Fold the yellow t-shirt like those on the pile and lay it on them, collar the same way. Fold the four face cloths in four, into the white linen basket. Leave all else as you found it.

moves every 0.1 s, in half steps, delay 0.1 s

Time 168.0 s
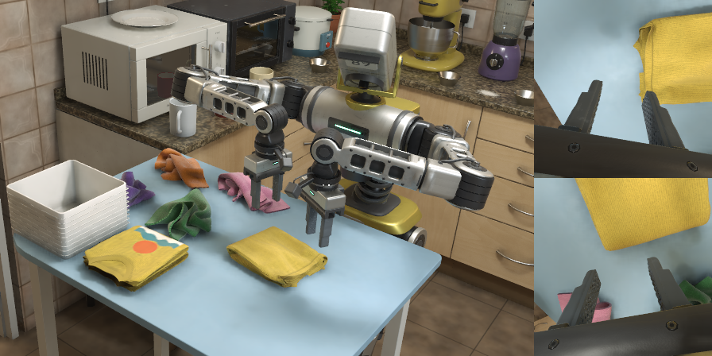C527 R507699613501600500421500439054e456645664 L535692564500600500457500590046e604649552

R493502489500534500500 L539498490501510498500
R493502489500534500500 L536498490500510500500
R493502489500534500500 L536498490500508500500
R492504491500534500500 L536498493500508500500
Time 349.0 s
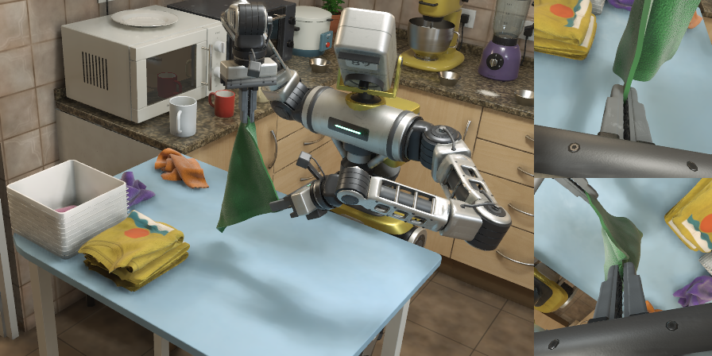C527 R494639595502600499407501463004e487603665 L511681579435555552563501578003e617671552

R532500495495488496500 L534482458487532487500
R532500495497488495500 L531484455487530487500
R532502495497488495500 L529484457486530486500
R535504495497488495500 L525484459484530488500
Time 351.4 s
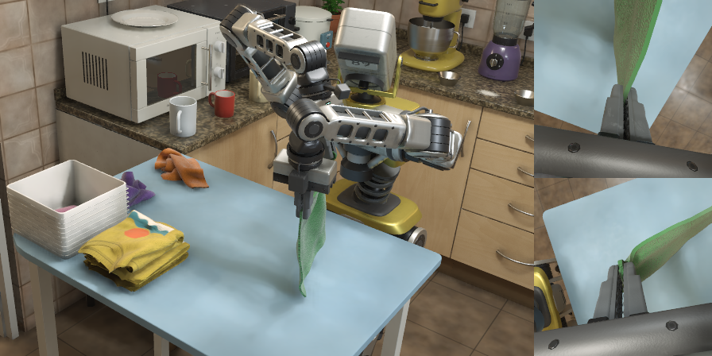C527 R541655586530593478437502422004e487606661 L523666543506599514591501458003e584629564

R531528494492492494500 L485500506480526509500
R525524494494494495500 L489500507484522507500
R517518495495496496500 L493500505489516507500
L496500502
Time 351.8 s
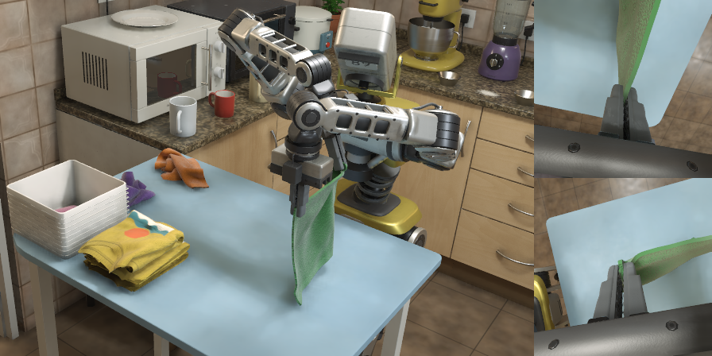C527 R546660585534591475441500420004e486608658 L521666544501600502583500444003e588627564

R503502500
hold
hold
hold
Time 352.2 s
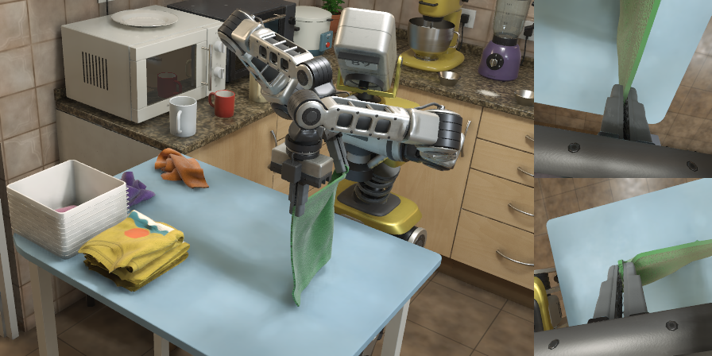C527 R547661585535590474441500419004e486608658 L521666545500600500581500442003e589626564

hold
hold
hold
hold
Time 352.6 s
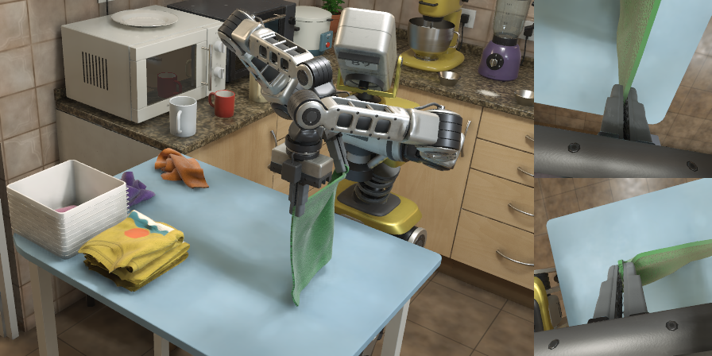C527 R547661585535590474441500419004e486608658 L521666545500600500581500442003e589626564

hold
hold
hold
hold
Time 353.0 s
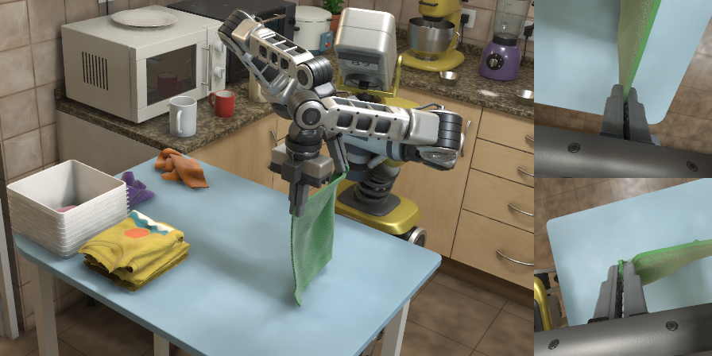C527 R547661585535590474441500419004e486608658 L521666545500600500581500442003e588626564

hold
hold
hold
R500502503502506497500
R500506503505514494500
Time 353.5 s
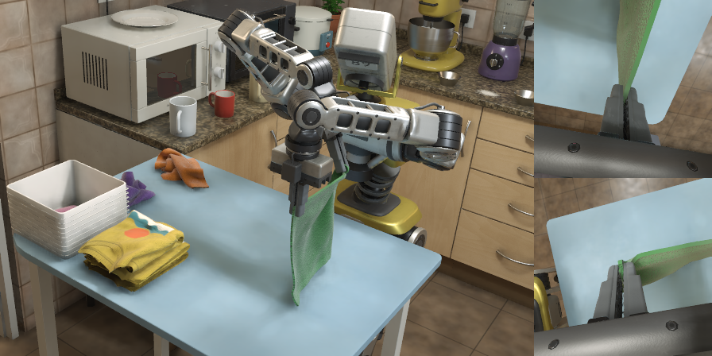C527 R547661585535590474441500419004e486608658 L521666545500600500581500442003e588626564

R502510504508522493500 L499502502
R502514507512526492500 L496504502
R502516507513530490500 L496506502498502499500
R499516507513530490500 L495506503
